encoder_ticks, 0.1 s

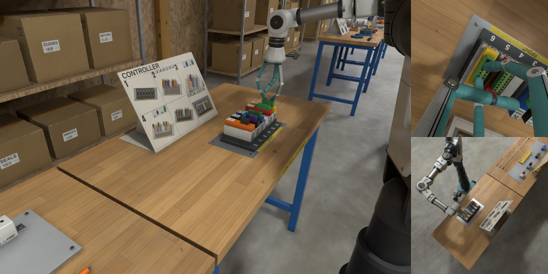R joints 76 106 -90 91 -86 76 95, 290 -645 986, 0 0 -100, 35 94 0, 42, tips 0 53 154, 14 6 199, -13 6 199. Torso joints 455. Base. Camera 288 504 1398, 20 -86 -48, -97 -24 2
2910,3256,1027,3087,1065,2914,3129,42,0,53,154,14,6,199,-13,6,199,455,0,0,2048

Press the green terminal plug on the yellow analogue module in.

2904,3250,1012,3079,1067,2896,3127,43,0,53,154,10,9,201,-13,11,201,454,0,0,2048
